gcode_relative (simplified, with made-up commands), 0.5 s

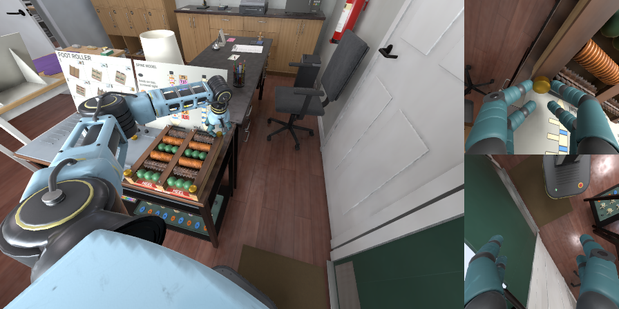R 316 -301 263, 0 0 -100, 16 99 0, 112, tips 19 -66 131, 19 66 131, -19 66 131, -19 -66 131. L 550 398 78, 17 22 -96, -78 62 1, 24, tips 19 20 131, 19 -20 131, -19 -16 131, -19 17 131. Base. Head 33 49. Camera 118 43 549, 55 36 -75, 55 -84 0

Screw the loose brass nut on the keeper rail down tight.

T2 G91 G1 X5.3 Y-13.3 Z-0.5 A-0.1 B0.2 C-52.1 S3.6
T2 M100 (thumb) 0.1 -22.6 -10.4
T2 M100 (index) 0.0 31.3 -18.0
T2 M100 (middle) 0.0 27.7 -16.1
T2 M100 (ring) 0.0 -27.4 -15.6
